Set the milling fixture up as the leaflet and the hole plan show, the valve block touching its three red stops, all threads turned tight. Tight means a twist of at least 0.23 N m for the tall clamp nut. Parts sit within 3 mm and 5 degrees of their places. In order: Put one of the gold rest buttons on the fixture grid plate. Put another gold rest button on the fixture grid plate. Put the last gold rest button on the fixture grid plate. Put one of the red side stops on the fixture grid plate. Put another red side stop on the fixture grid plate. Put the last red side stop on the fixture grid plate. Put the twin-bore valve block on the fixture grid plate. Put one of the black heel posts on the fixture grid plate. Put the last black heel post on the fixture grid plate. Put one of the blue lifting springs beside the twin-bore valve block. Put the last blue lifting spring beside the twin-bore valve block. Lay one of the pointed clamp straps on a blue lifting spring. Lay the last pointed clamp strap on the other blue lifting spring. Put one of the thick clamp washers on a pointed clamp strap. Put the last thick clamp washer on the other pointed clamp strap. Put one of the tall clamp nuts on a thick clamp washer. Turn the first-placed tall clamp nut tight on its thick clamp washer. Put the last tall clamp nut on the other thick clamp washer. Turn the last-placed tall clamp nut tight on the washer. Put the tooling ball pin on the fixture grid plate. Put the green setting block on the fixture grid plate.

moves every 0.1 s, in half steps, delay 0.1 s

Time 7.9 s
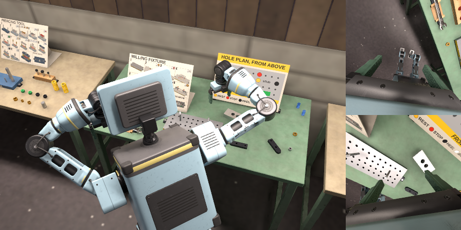C546 R555818580501600500590499544110e601778520 L409794504500600501589500545110e348765464

hold
B500500497
B501499489
B503499477
B504498465
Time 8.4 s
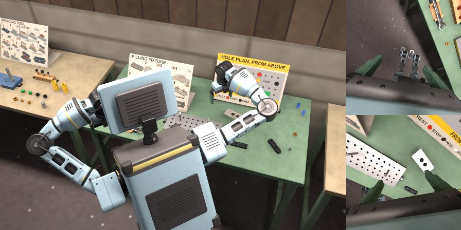C546 R558817579501600500591499542110e602778519 L410794505500600501590500543110e348765466

B505498455
B506497445
B507497437
B508497430
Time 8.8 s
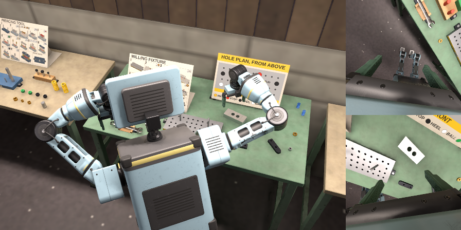C546 R576817569501600500596499529110e610778505 L419794517500600501596500529110e352765485

B509496426
B509496422
B508496421
B508496421
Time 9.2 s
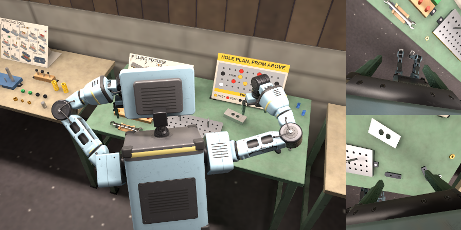C546 R601818548500600500600500507110e620778479 L437794533500600500600500507110e364765516

B509496424
B508496428
B507496434
B507497441
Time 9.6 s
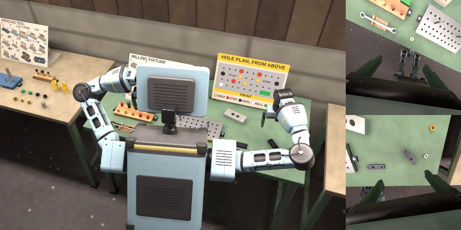C546 R621818523500600500599500484110e624778450 L457794545500600500599500485110e383765544

B506498449
B505498458
B503498469
B502499481
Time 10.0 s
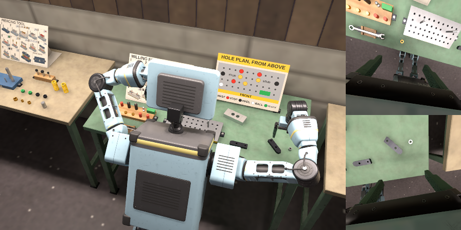C546 R631817504500600500595500470110e623778430 L472794549500600500596500471110e400765561

hold
hold
hold
hold
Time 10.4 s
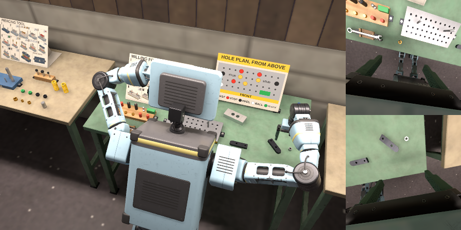C546 R632817501500600499595499468110e622778426 L474794550500600501595500469110e403765564

hold
hold
R498502499
R498504499501502503500
R497506498502504504500e504514498
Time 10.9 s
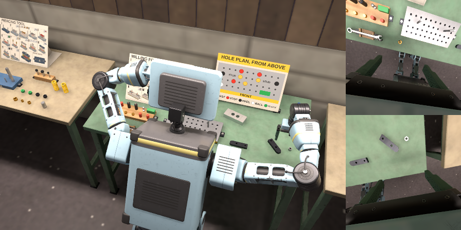C546 R632818501500600499595499468110e622778426 L474794550500600501595500469110e403765564

R494510498502504504500e507522497
R491514499501504506500e507524497
R488516500502506508500e507526497
R487518501502506508500e508530498
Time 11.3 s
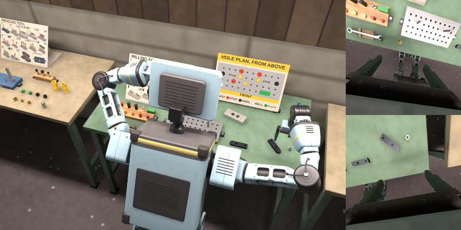C546 R631820500497600501594503465110e623782425 L474794550500600501595500469110e403765564

R483520504502506508500e511536502
R479520508504504509500e511540505
R476520511504504509500e512542507
R473518513501504510500e513540513
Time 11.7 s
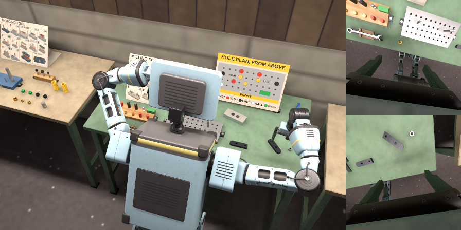C546 R627824501491600503592510462110e625790425 L474794550500600501595500469110e403765564

R469518518501502510500e513536520
R466516524502500508500e514536526
R462514526500498507500e515536533
R460508526500498504500e515528536
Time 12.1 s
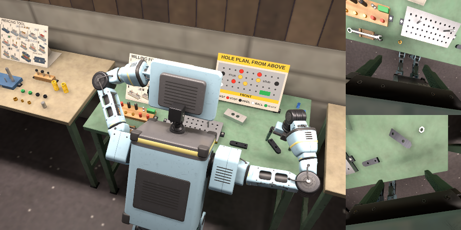C546 R621828505484599504590517460110e628798429 L474794550500600501595500469110e403765564

R460506526498498503500
R459500528499496502500
R460498526498494499500e510512544 Le498500499
R461494525498494496500e510504544
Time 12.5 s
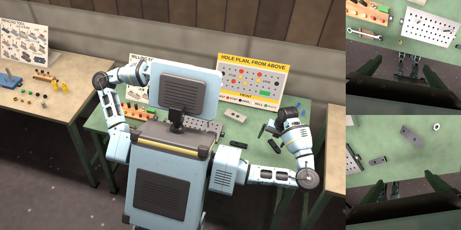C546 R612829511482598503591518462110e631804438 L474794550500600501595500469110e403765564

R460490526499494494500e509496549
R461490525497496493500e506492546 Le500500500
R467490519498496492500e507490542
R472488515499496490500e504488538
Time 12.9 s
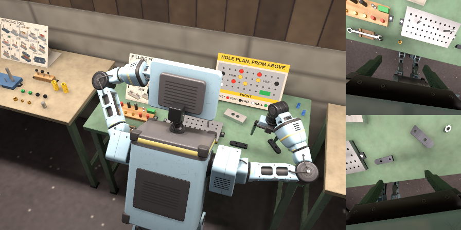C546 R604827517485599501593514465110e632803448 L474794550500600501595500469110e403765564

R475488513499496490500e500482533 Le499496497
R478488512499498490500e499482532
R482488510498498492500e498482525
R486488508498498492500e498480522
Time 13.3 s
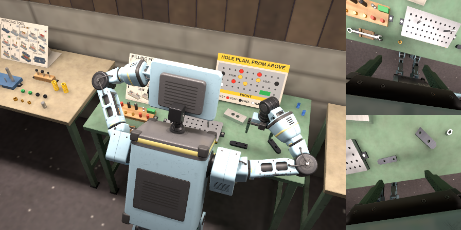C546 R598825520493600500594506467110e633800455 L474794550500600500595500469110e403765564

R488490504498500492500e498482518
R491492504500500493500
R493494503
hold
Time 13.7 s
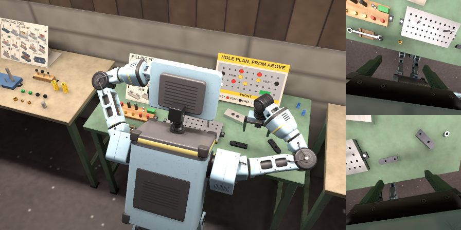C546 R595822521499600499595500468110e632796459 L474794550500600501595500469110e403764564

hold
R500500500498500499500
hold
hold
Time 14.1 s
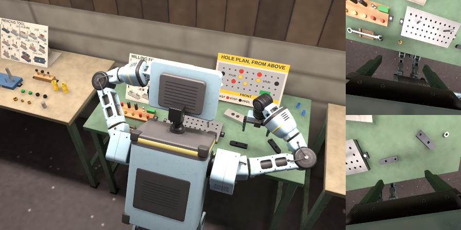C546 R595822521500600499595500468110e632796460 L474794550500600501595500469110e403765564

L484502514500500500460
L467506529500500500460
L453524544500500500460
L444544552500500500460
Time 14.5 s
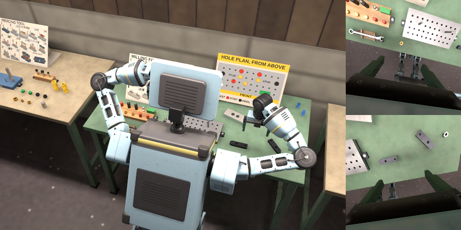C546 R595822521500600499595499468110e632796460 L471795553500600500595500469091e400767564

L439558556500502500460
L439562556500502500468
L439564556e441554481
L440564554e442548475
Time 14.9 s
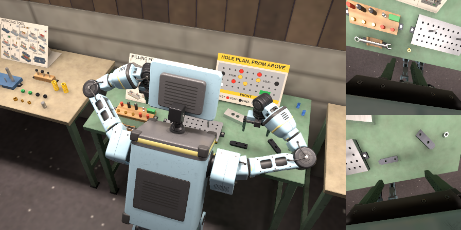C546 R595822521500600499595499468110e632796460 L458806564501600500595499468034e387780563

L440566554502500501500e446546473
L442568554
L444570552502502501500
L444570552
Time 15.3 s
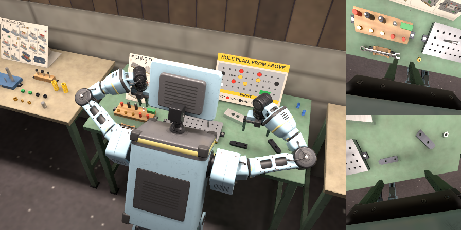C546 R595822521500600499595499468110e632796460 L445820576500600500595500468031e375790557

L444572552
L445572550
L450574546
L454572542
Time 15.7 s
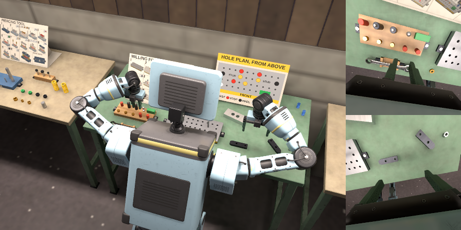C546 R595822521500600499595499468110e632796460 L433836587500600500594500467031e368798551

L464564531
L476552520500502500500
L488528511
hold
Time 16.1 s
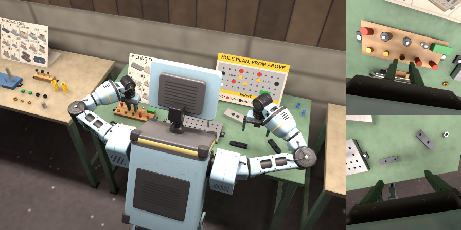C546 R595822521500600499595499468110e632796460 L425850594500600500594500467031e364803548

L500500500
hold
L500502500
L501514498
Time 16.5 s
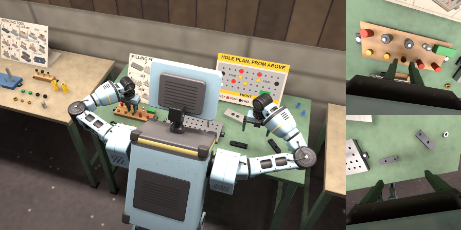C546 R595822521500600499595499468110e632796460 L425851594500600500594500466031e364803548

L501526498
L501528498
L500524500
L500516500
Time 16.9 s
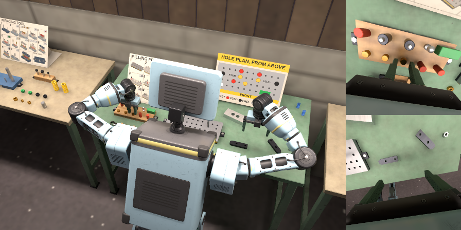C546 R595822521500600499595499468110e632796460 L425855594500600500594500467031e364804548

L500510500e497496498
L500506500e500494500
hold
hold
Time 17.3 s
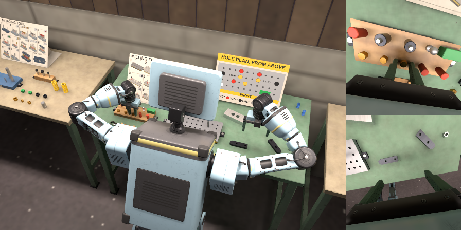C546 R595822521500600499595499468110e632796461 L425858594500600500594500467031e364804548

L502498501502500501469
hold
L500500500
hold
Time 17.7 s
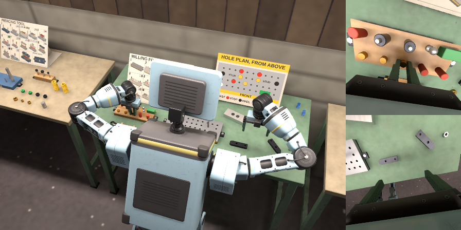C546 R595822521500600499595499468110e632796461 L425858594499600501594501466017e364804548

hold
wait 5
L498480496
L498460489
L504456464
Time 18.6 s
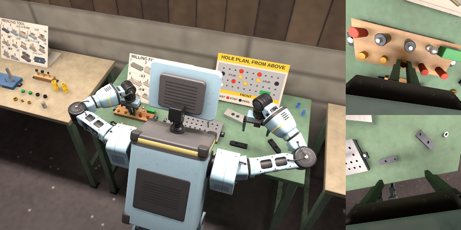C546 R595822521500600499595499468110e632796461 L425856594499600501594501467016e364804547

L512466436
L526468417
L544468407498500499500
L561470411
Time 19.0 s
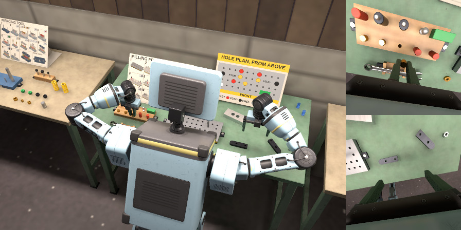C546 R595822521500600499595499468110e632796461 L427848582499600502594501467016e362803544

Re500502500 L575474419e533478542
L588476432e553472562
L596478445e572468574
L603482456e593470580
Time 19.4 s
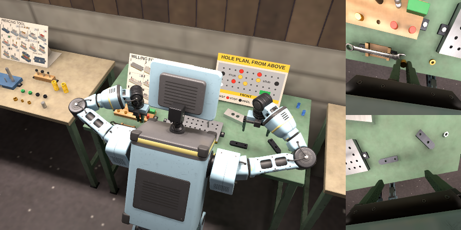C546 R595822521500600499595499468110e632796461 L443842565499600502594501467016e368798552

L607484469e607470577
L612486483e613470569
L614490496e617474558
L613494508e618482546
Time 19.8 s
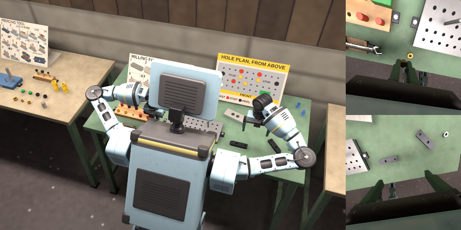C546 R595822521500600498595499468110e632797461 L465839558499600501594501467016e390792568

L610500520e608490535
L606506534e600496525
L602510545
L592516556
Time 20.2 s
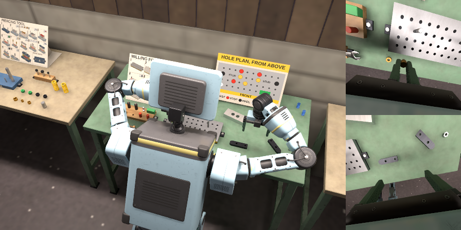C546 R595822521500600499595499468110e632796461 L489838562499600501594501467016e414789577

L580524560
L555530551
L531536536
L512546519
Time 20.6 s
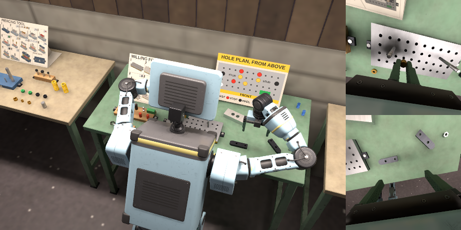C546 R595822521500600498595499468110e632796461 L506843574499600500594501467016e430792579

L502550508
L499534502
hold
hold
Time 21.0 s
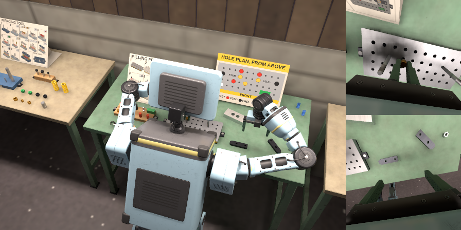C546 R595822521500600499595499468110e632796461 L507851576500600501594501467016e431797579

hold
hold
L500502500500498500500
L498506499
L498512499
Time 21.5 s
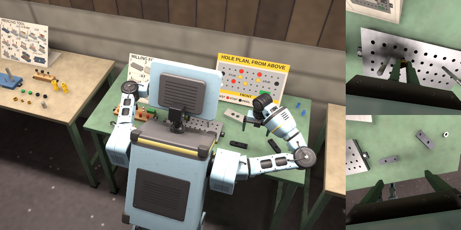C546 R595822521500600499595499468110e632796461 L507852576500600501594500467016e431797579

L499516502e500500500
L500516500
L500514500
L500514500
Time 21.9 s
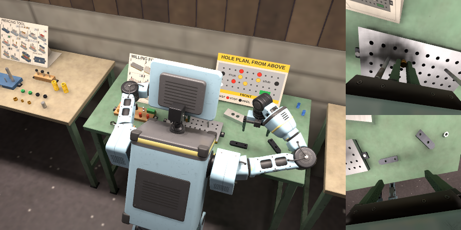C546 R595822521500600499595499468110e632796461 L507855576500600501595501467016e431798579

L500512500
hold
L500502500
hold
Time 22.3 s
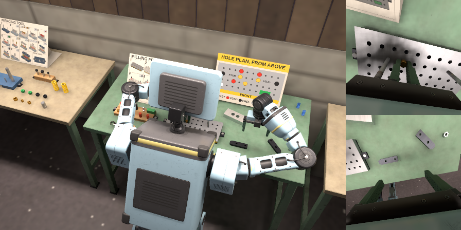C546 R595822521500600499595499468110e632796461 L507857576500600501595501467016e431799579

hold
L498502499500500500512
hold
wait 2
L502484501
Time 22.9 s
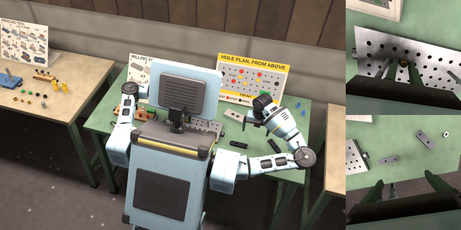C546 R595822521500600499595499468110e632796461 L507857576500600501595501467028e431799579

L502456501
L500430500
L500414500
L494418501
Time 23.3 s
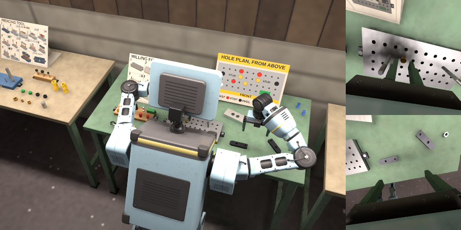C546 R595822521500600499595499468110e632796461 L507849576500600501595500467028e431795579

L483436504500498500500
L460456510500496500503
L433470517499496502500e436482493
L410478523500494500500
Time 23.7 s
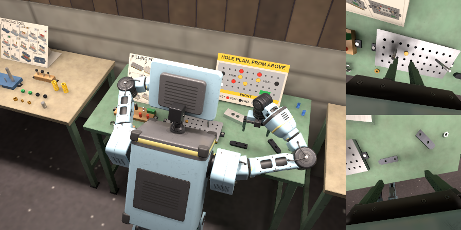C546 R595822521500600499595499468110e632796461 L503835577500600501595500469031e427789578

L399486526500492500500
L393492527500492500500
L393498527499492502500
L391504526499492502500e404510465
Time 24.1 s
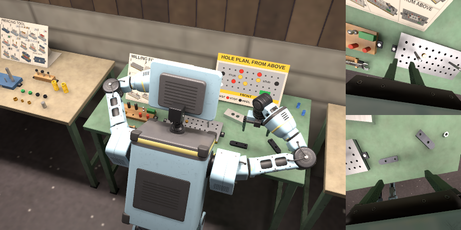C546 R595822521500600499595499468110e632797461 L482831582500600501596500473031e407789575

L393508527500490500500
L394510525500490500500
L394512525499492502500
L393516527499492502500
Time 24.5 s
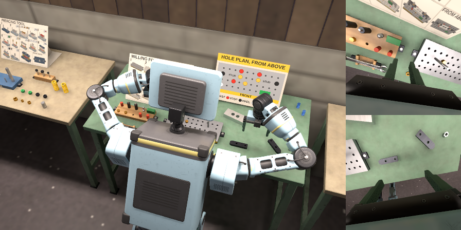C546 R595822521500600499595500468110e632797461 L459833587501600501598500480031e386792566

L393520527500490500500
L394524525502492501500e437520446
L397528525502492501500e442516442
L401534525500492500500
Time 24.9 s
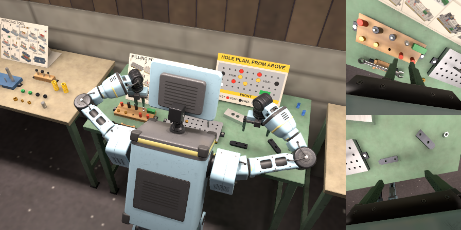C546 R595822521500600499595500468110e632796461 L436837593500600501599500486031e371798555

L407542524499492502500
L424546518499494502500
L449550513500496500500
L474538507
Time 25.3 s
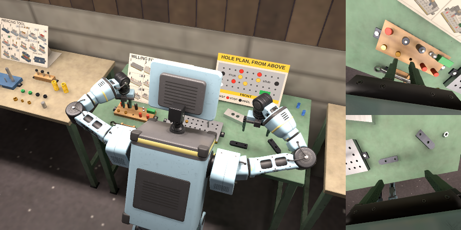C546 R595822521500600499595499468110e632797461 L416846597500600500600500491031e362802545

L490518501502498501500
hold
hold
hold
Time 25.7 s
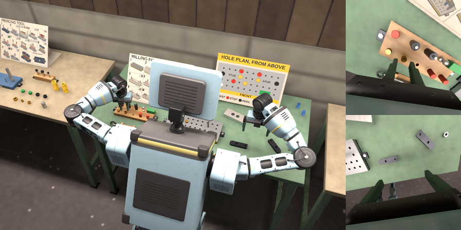C546 R595822521500600499595499468110e632797461 L413851598500600500600500493031e360803542

hold
hold
L502498501
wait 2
L502500501
hold
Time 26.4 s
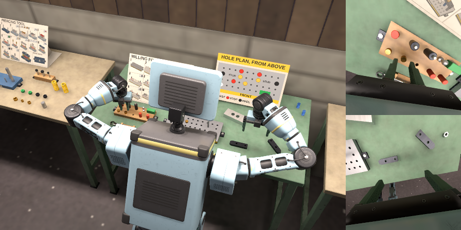C546 R595822521500600499595499468110e632797461 L413850598500600501600500493031e360803543

L500502500
L500516500
L501528498
L501530498
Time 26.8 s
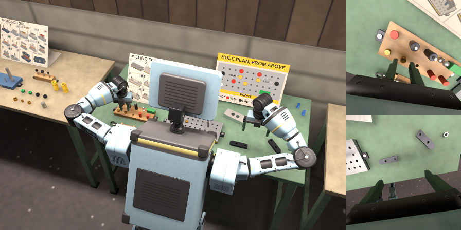C546 R595822521500600499595499468110e632797461 L413853598500600501600500493031e361804543

L500524500
L500518500
L500512500
hold
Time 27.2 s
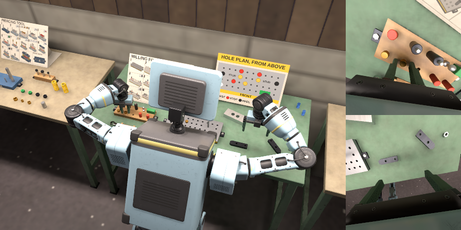C546 R595822521500600499595499468110e632797461 L413857598500600501600500493031e360805543

hold
L500500500500500500469
hold
hold
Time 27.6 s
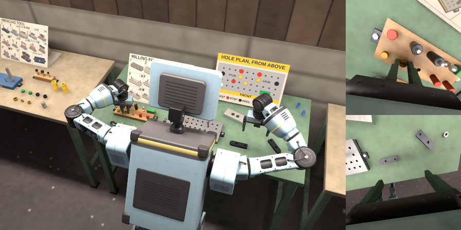C546 R595822521500600499595499468110e632797461 L413858598500600501600500493018e360805543

hold
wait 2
L499476497
L502454494
L513448480
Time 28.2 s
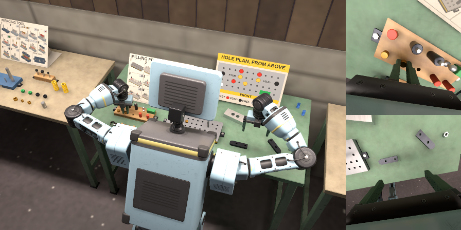C546 R595822521500600499595499468110e632797461 L413856598500600501600500493016e360805542

L529456462
L553464446
Re500502500 L575468438e515482521
Re499494494 L589476438e526478538
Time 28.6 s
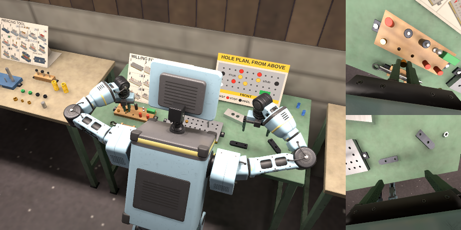C546 R595822521500600499595499468110e632797461 L419846590500600501600500493016e361803543

L598484442
L601492445
L604494452
L606498456e576478567
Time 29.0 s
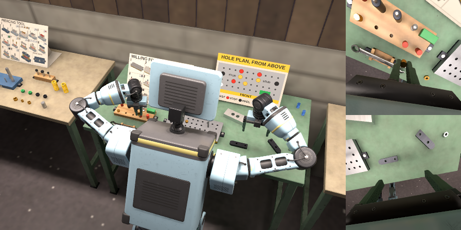C546 R595822521500600499595499468110e632796460 L440842578499600501600501493016e369799553

L608500460e586476566
L609502462e595478563
L609506467
L609508474
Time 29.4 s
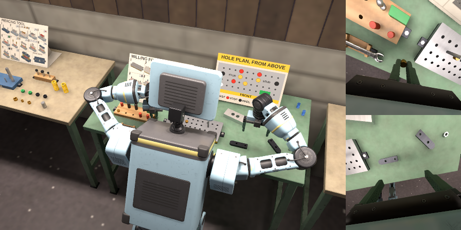C546 R595822521500600498595499468110e632796460 L463842570499600501600501493016e387794567

L611510478
L612512483e616492533
L613516489e617496524
L611520497e612506517
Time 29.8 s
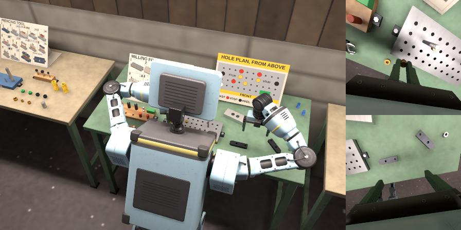C546 R595822521500600499595499468110e632796460 L487844565499600501600501493016e412793577

L604524504e601510509
L582526512
L558528517
L529518514
